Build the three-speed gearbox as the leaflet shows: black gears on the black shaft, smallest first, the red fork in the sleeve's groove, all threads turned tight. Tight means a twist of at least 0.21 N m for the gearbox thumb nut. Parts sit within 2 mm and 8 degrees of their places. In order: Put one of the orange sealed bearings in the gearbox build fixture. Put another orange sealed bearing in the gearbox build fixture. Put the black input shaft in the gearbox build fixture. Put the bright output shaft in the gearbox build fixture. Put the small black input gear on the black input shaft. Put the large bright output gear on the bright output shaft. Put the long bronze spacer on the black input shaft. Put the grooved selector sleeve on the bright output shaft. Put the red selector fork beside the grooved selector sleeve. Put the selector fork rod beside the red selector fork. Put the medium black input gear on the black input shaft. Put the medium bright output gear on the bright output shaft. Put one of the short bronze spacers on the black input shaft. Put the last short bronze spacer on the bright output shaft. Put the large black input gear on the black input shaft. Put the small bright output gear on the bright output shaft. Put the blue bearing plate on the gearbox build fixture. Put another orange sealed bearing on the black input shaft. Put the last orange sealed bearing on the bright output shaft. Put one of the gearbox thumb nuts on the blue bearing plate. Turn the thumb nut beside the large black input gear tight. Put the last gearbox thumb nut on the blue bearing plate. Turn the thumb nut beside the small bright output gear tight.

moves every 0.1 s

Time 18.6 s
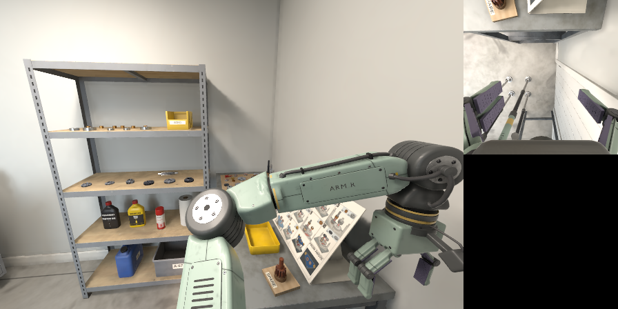C514 R579582318500600500600500509120e495551325 E495513

hold
E509505
E532518
E564537
E599557
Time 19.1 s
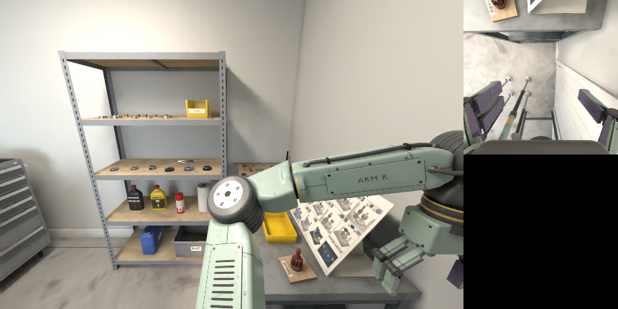C519 R592580305500600500600500494120e509550325 E503518

E626574
E642583
E644584
E633577
E609563
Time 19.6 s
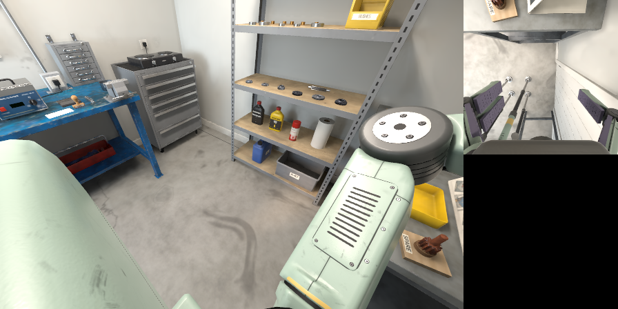C542 R621571229500600500572500430120e571540298 E544542

E574543
hold
hold
hold
hold
hold
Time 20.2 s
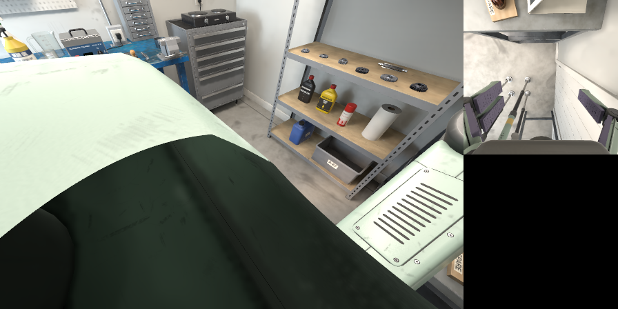C549 R619569207500600500557500418120e583538284 E555548

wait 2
B501501499
B502505497
B505510493
B507515489
B510520486
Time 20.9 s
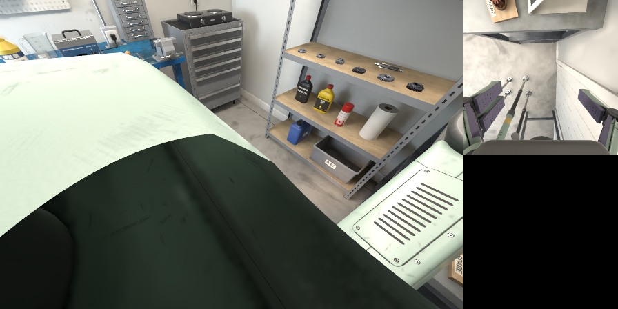C549 R619569207500600500557500418120e583538284 E555548

B512525483
B515529479
B517532477
B518535475
B520538472
